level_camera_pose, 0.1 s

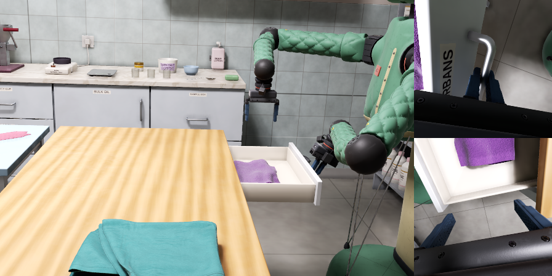R 249 494 2016, 0 100 0, -100 0 -7, 110. L 447 673 1827, -45 89 -3, 89 45 4, 12. Base. Camera 1375, 1 28 96, 100 -4 0
R562624754500600500400500493110 L612668707455589497589545504012 B500500500

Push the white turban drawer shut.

L612668707455589498589545504000
